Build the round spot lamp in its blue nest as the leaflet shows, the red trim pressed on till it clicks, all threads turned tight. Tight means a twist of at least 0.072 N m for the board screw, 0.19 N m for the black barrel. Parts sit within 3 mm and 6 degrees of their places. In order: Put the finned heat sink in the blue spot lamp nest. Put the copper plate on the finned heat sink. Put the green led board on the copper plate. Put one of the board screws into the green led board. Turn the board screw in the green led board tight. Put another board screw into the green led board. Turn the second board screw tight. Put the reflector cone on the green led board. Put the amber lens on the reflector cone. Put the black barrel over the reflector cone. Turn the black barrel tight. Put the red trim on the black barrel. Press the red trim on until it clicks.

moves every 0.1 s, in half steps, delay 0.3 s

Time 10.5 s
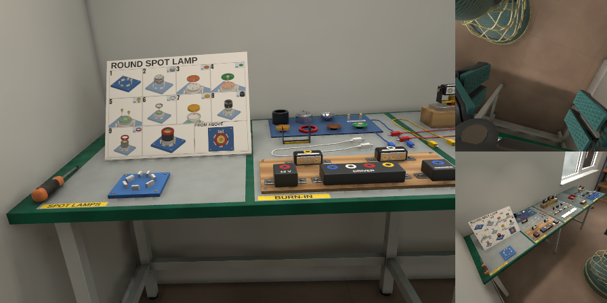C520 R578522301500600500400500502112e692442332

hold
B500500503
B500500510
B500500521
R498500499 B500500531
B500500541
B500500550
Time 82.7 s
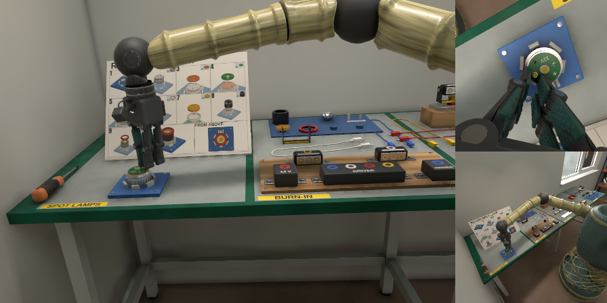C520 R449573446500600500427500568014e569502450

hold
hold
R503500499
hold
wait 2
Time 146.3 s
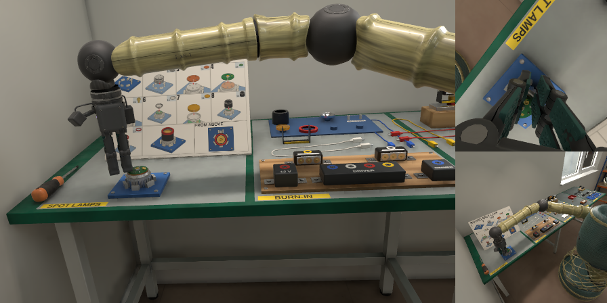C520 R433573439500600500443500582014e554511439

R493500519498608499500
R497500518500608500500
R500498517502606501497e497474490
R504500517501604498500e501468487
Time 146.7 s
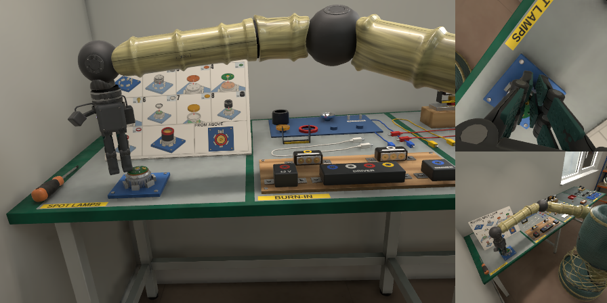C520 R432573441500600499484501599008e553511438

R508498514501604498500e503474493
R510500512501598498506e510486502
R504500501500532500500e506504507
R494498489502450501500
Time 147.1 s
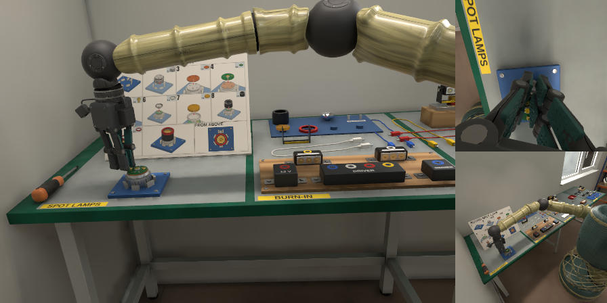C520 R433573445500600499560500580008e553506437

R489500485502406501500
R493500484500396500500
R496500481500394500500
R501500481499394502500
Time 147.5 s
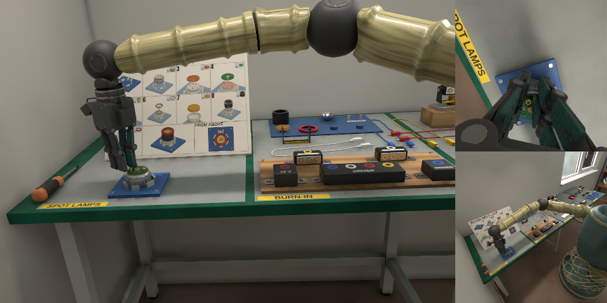C520 R432573443500600500535500594014e553507437

R505498481499392502500
R507500481500392500500
R508502486500418500494
R500500500500500500500
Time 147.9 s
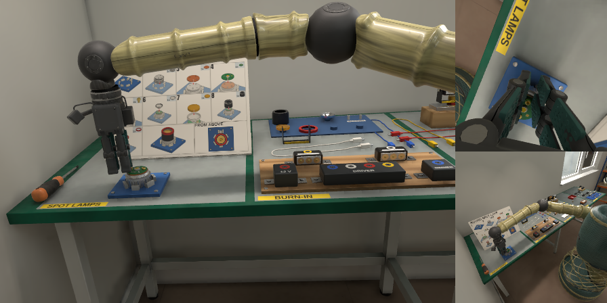C520 R433573440500600500465500594014e553510439

R495498513500576500500
R493498519500606500497
R497500520500610500500
R501498520500606500500e497478490
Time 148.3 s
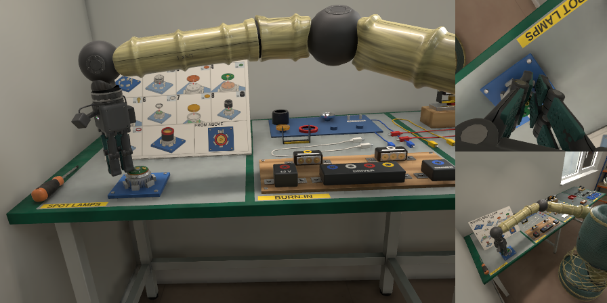C520 R433573440500600500459500591008e554511439

R504498517501604498500e500474489
R509498516501604498500e504478495
R511498515500604500500e511476500
R510498508500576500500
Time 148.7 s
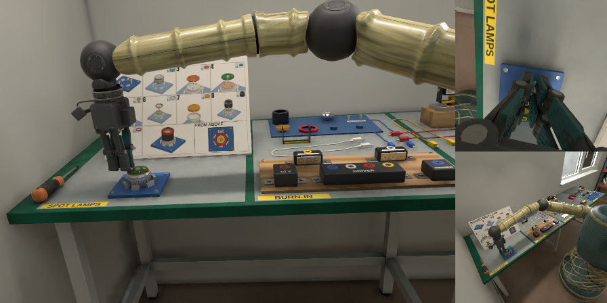C520 R432573444500600500538500592008e553507437

R504498501500534500500
hold
hold
R493498491500456500506e493518502
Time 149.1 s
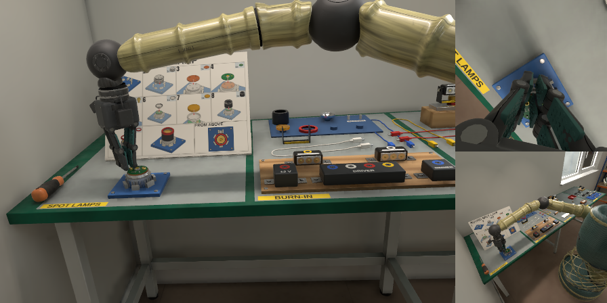C520 R434574446500600500581501559008e554504437

R487498484500412500500e491528501
R488502482500396500500
R493500484500396500500
R498500482499394502500
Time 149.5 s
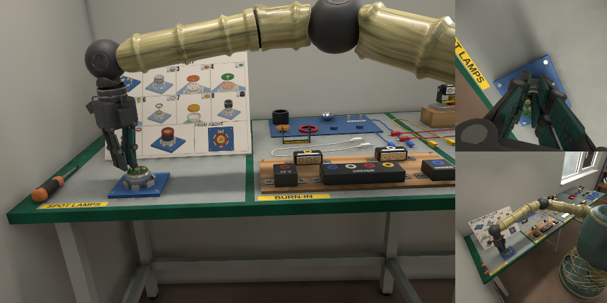C520 R433573445500600500558500581014e553507437

R501500481499392502500
R505500481500392500500
R507500481500392500500
R507500488499434502494
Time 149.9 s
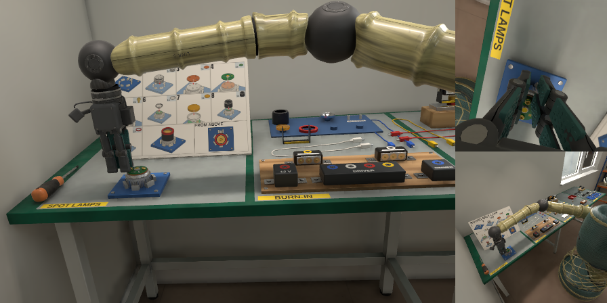C520 R432573440500600500471500596014e553510438

R499500504500520500500
R492500514500584500500
R494500517500606500500
R499498519500610500500
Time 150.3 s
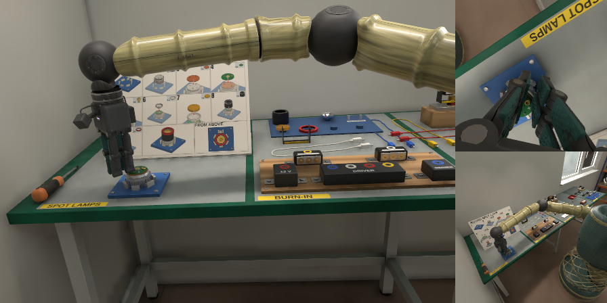C520 R433573439500600500446500584008e554511439

R500500517500608500497e494474487
R502500516501604498500e499472487
R508498514501602498500e502480494
R510498512500598500506
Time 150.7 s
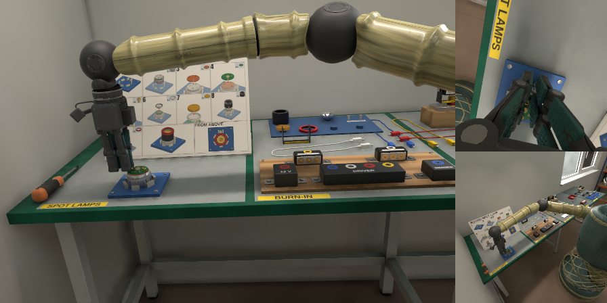C520 R432574443500600500524501597008e553508437

R503498503500534500500
R493500491500450500500e495520502
R489502485500406500500
R493502484502396501500
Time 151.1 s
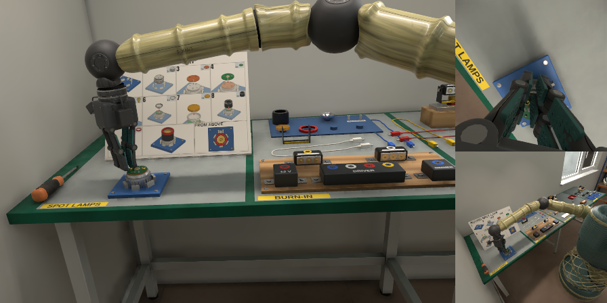C520 R434573446500600499573501569014e554505437

R498502482501394503500
R501500481499394502500
R505500482500392500500
R506500479500392500500
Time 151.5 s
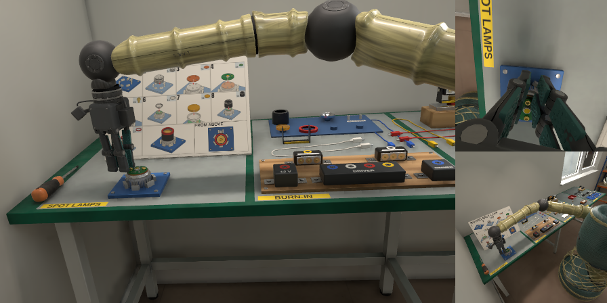C520 R432574442500600500495500600014e553509438

R508500484500418500494
R500500500500500500500
R493500512498576499500
R493498519498606499500
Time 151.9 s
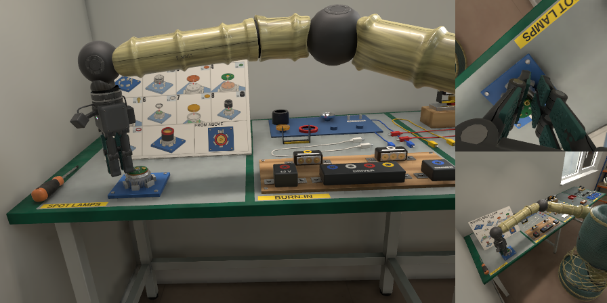C520 R433573438500600500436500577008e554511440

R497498520501610498497
R501498520501608498500e499474487
R506498517500606500500e501466492
R509498516502604501500
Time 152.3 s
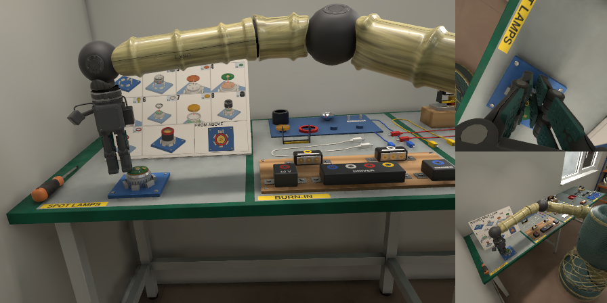C520 R432574442500600499499501600008e553510438

R510498512501602498506
R505498504501548498500e503502503
R495498492502464501500
R491500486500412500500
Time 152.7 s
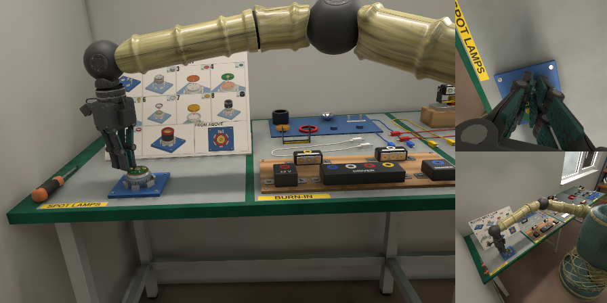C520 R434574446500600499571501570008e554504437

R492500482500396500500
R496502481500396500500
R500500483499394502500
R503500482499392502500
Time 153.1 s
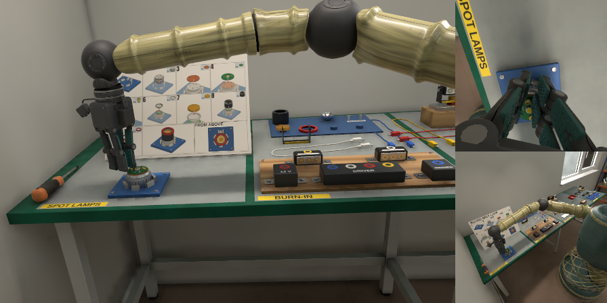C520 R432573443500600500529500596014e553508437

R507500481500392500500
R508500484500406500494
R501500496500482500500
R494500510500566500500
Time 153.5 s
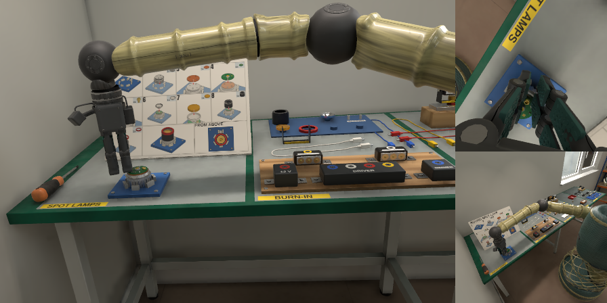C520 R433573439500600500451500587014e554511439

R492500516500602500500
R495500519500608500500
R501498520500608500497e495476490
R502498516501606498500e501472487
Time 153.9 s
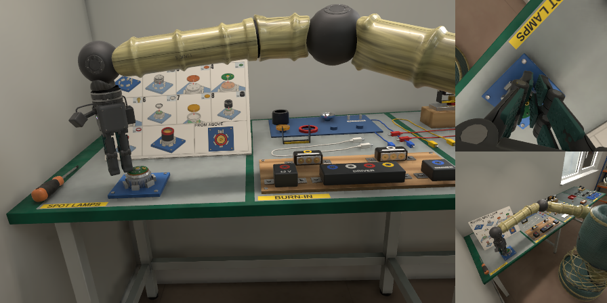C520 R432574441500600500485500599008e553510438

R507498516501602498500e503476493
R510498512500604500500
R508498507500564500506e509492505
R498498495500480500500e499514504
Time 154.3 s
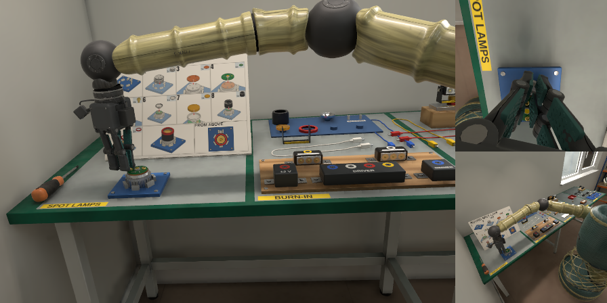C520 R433574445500600499553501585008e553506436

R491500486502420501500
R490500481502398501500
R496500483500394500500
R498500482500394500500
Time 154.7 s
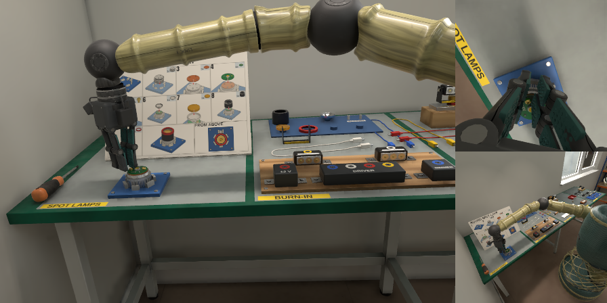C520 R433574444500600500552501586014e553507437

R501500481500392500500
R505500481500392500500
R511500483499394502500
R509500488500430500500
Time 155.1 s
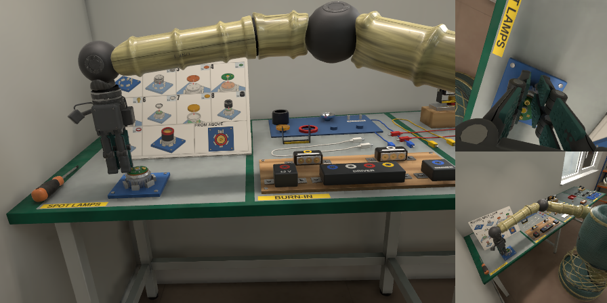C520 R432573440500600500473500596014e553510438

R503500497500474500500
hold
hold
R502498501500500500500
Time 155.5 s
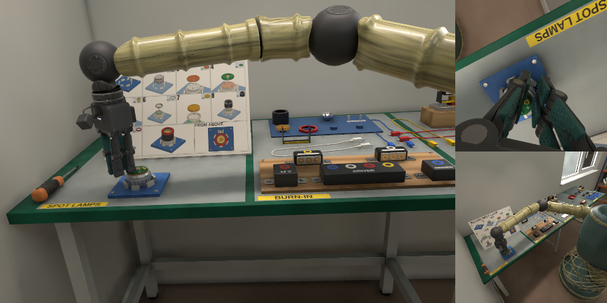C520 R434573438500600500428500570014e554511440

hold
R497498501500518500494
R493500508500560500500
R492500514501594498500
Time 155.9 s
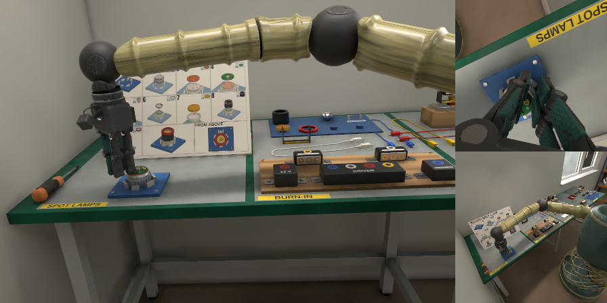C520 R434573438500600500428500569014e555511440

R493500519501606498500
R497500518500608500500
R502498518500608500497e502472490
R504498517500606500500e502468490
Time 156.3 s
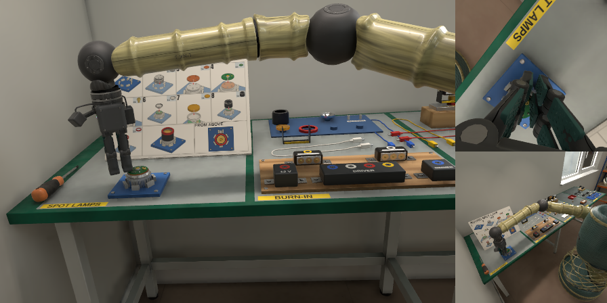C520 R432574441500600500491500600008e553510438

R508498514503604499500
R512498513501600498506
R506498502500540500500e506500507
R495500492500456500500
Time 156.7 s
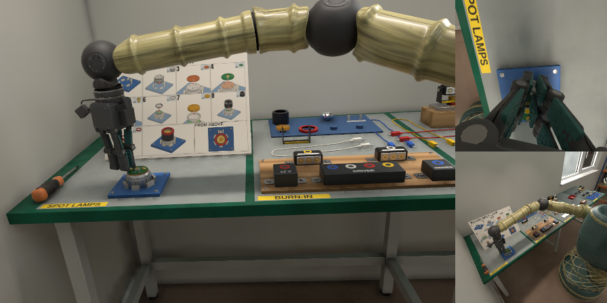C520 R433574445500600500558500581008e553505436

R491502486502408501500
R491500484502398501500
R498498482500396500500
R501500481500394500500
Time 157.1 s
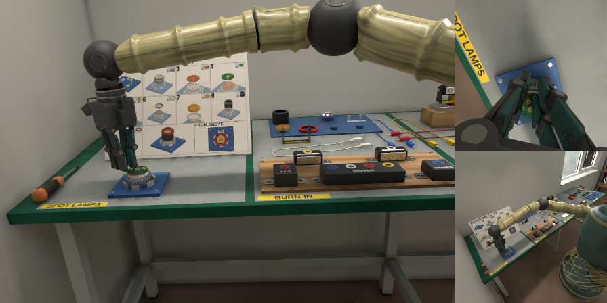C520 R433574444500600500546500589014e553507437

R503500480500392500500
R507500481500390500500
R508500486500412500494
R500500500498494499500
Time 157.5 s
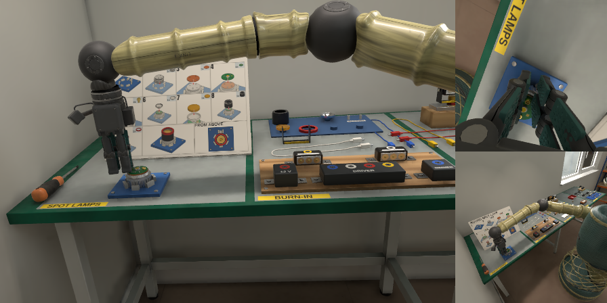C520 R433573440500600500467500595014e553510438

R494500510498570499500
R492500516500604500500
R495500518500610500500
R501500520500608500497e497476490
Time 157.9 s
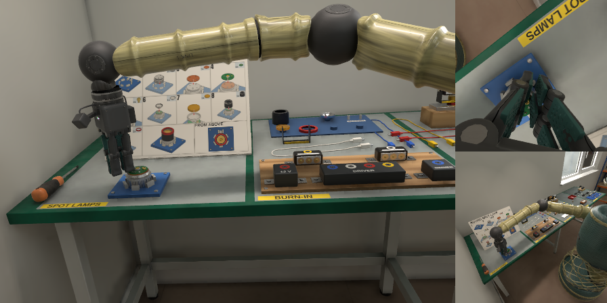C520 R433574440500600500457500590008e553510439

R502498516500604500505e500470489
R507498516503604499500
R510498512501604498500
R506498507500556500510
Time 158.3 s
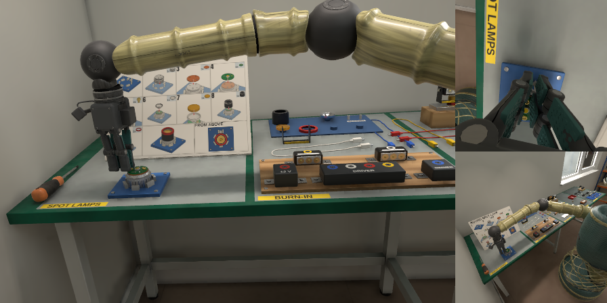C520 R433574444500600499537501593008e553506437

R496500494500472500505e497514503
R491500486500414500500
R493502484502398501500
R496500483502396501500
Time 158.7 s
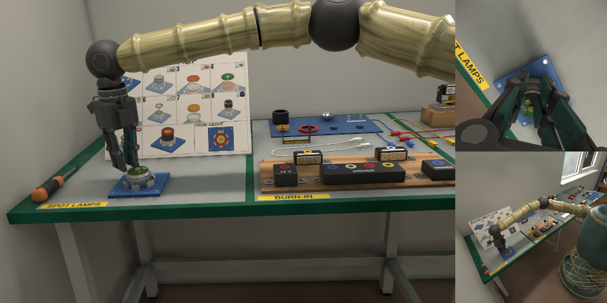C520 R433573445500600499565501576016e554505437

R499500480500394500500
R502500479500392500500
R507498481500390500500
R508498484500400500494
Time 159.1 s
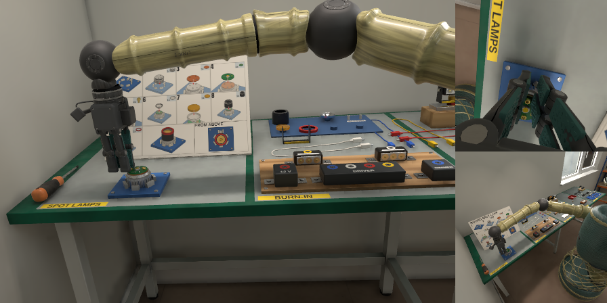C520 R432574441500600500481500598013e553509438

R501502496500476500500
R494500510500560500500
R494500517498602499500
R495500518500610500500
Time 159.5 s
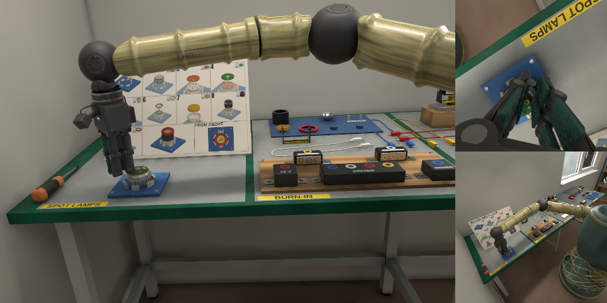C520 R433573439500600500445500584008e554510439

R499500519500606500497
R504500519500606500500e502472490
R509500516501606498500e502468490
R510500512501604498500e506476496
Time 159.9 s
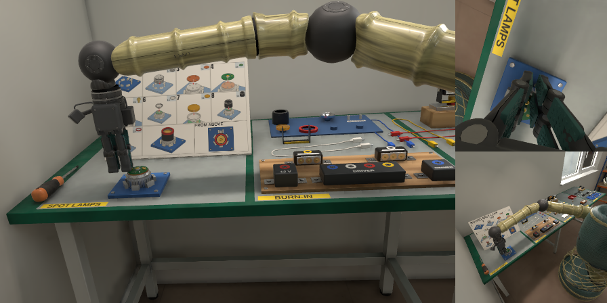C520 R432574443500600500513500599008e553509438

R508500507500570500506e507492505
R500500496500490500500e500510504
R491500486500422500500e493522502
R489500483502398501500e492518499
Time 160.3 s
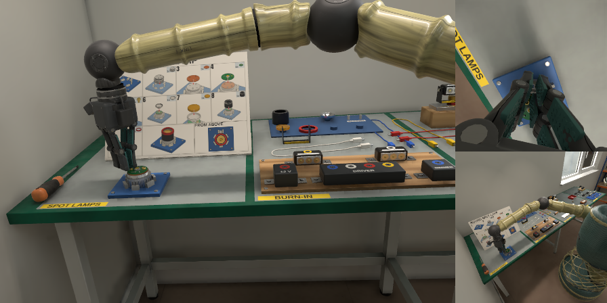C520 R434574446500600499574500567009e554504437

R496500483502396501500
R499500480500396500500
R503500482500392500500
R505500481500390500500
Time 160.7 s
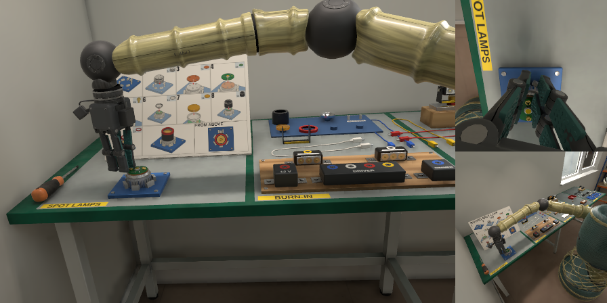C520 R432574442500600500506500600014e553508437

R509498482499394502494
R503500493500458500500
R496500509500546500500
R492500516498596499500
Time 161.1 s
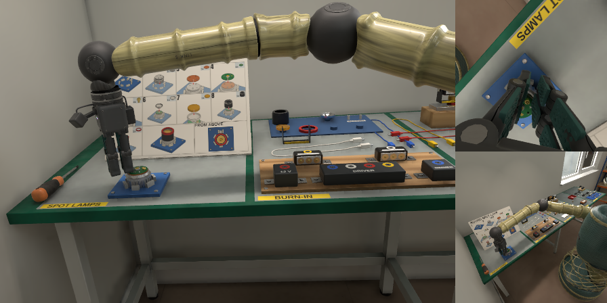C520 R433574438500600500439500579014e554510440

R495498519500608500500
R499500519501608498497
R502498518500604500500e500472489
R505498515502602501500
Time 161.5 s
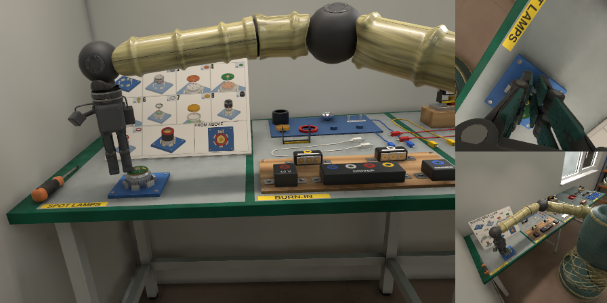C520 R432574442500600500490500599008e553509438

R509498514503604499500
R511498511500594500500
R507498505500556500500
hold
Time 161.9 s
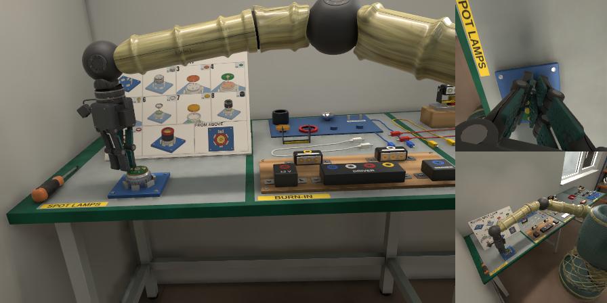C520 R434574446500600500570500571008e553504436

hold
R499498497500492500506
R494498493500456500500
R488498487500416500500
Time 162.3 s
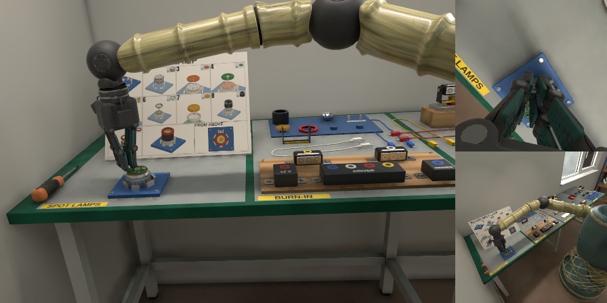C520 R434574446500600500581500559008e554503437

R489500483500398500500
R496502483500396500500
R498500482500394500500
R499500480500392500500
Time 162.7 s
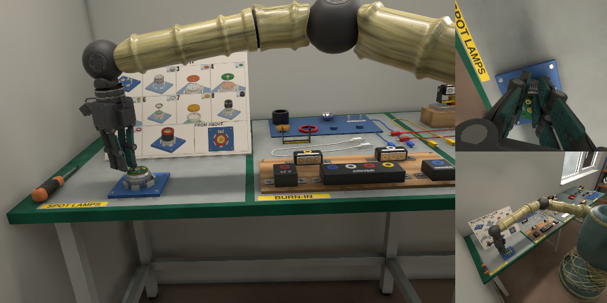C520 R432574443500600500531500595014e553506436

R503500480500392500500
R509500482500392500500
R507498488500432500494
R497500503498518499500
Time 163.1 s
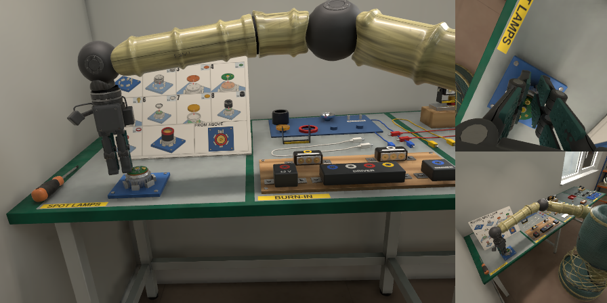C520 R433574439500600500452500588014e553509438

R492500514498586499500
R493500519500608500500
R497500518502608501500
R500500517500606500497e499480491
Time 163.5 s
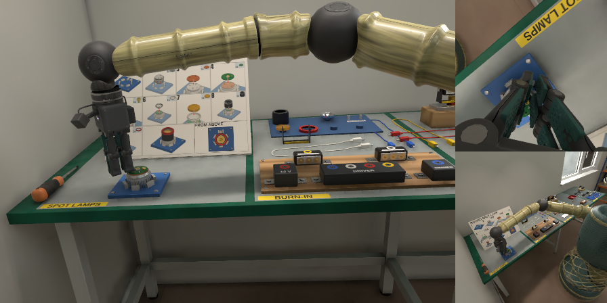C520 R433574440500600499463501593008e553509438

R504498517500606500500e501474492
R509498514501604498500e504476495
R510498512501598498506e507482498
R504500501500532500500e502502505
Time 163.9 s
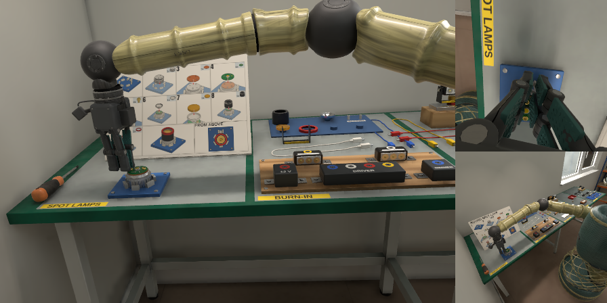C520 R433574444500600499542501591008e553506436

R494498489502450501500
R491502486502406501500
R493502484500396500500
R496502483500394500500
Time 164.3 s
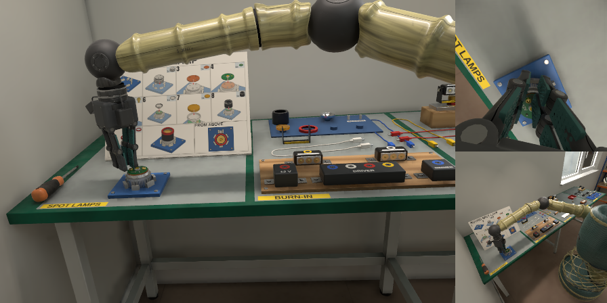C520 R433573445500600500561500579014e553505437

R499502480500394500500
R503500480500392500500
R508498484499392502500
R509498488499420502494
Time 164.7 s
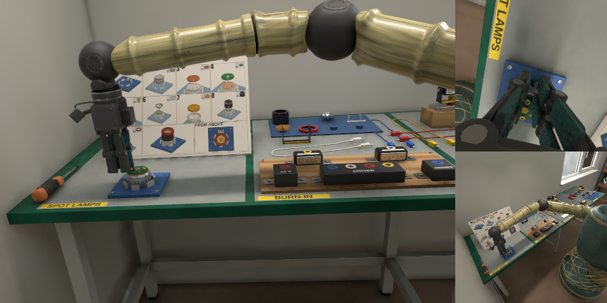C520 R432574441501600500485500599014e553509437

R500500500500502500500
R492500510500576500500
R491500513500604500497
R495500518500608500500
